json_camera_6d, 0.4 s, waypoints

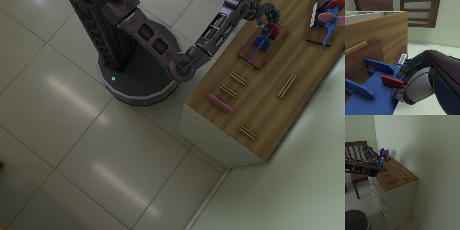R 349 -329 1116, 58 55 60, 51 -82 26, 21, tips 13 23 104, 18 56 106, 3 56 105, -11 56 102, -24 55 91. Base. Camera 1948, 1 -21 -98
{"arm": {"position": [0.349, -0.329, 1.116], "rotation": [-0.636, -0.154, 0.757, 0.509, -0.820, 0.261], "gripper": 0.021, "thumb": [0.013, 0.023, 0.104], "index": [0.018, 0.056, 0.106], "middle": [0.003, 0.056, 0.105], "ring": [-0.011, 0.056, 0.102], "little": [-0.024, 0.055, 0.091]}, "base": [0.000, 0.000, 0.000]}

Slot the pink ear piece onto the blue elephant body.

{"arm": {"position": [0.346, -0.332, 1.113], "rotation": [-0.636, -0.154, 0.756, 0.509, -0.820, 0.261], "gripper": 0.022, "thumb": [0.013, 0.022, 0.105], "index": [0.018, 0.057, 0.106], "middle": [0.003, 0.056, 0.105], "ring": [-0.011, 0.057, 0.102], "little": [-0.023, 0.058, 0.091]}, "base": [0.000, 0.000, 0.000]}
